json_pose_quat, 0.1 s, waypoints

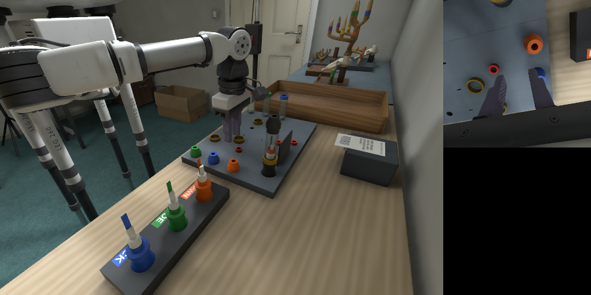R 674 100 108, -2 0 -100, 2 -100 0, 33. Camera 947 -325 387, -50 68 -54, 82 57 -4
{"arm": {"position": [0.674, 0.100, 0.108], "rotation": [0.002, 1.000, 0.012, -0.008], "gripper": 0.033}}

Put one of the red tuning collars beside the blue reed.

{"arm": {"position": [0.671, 0.125, 0.092], "rotation": [-0.001, 1.000, 0.009, -0.029]}}
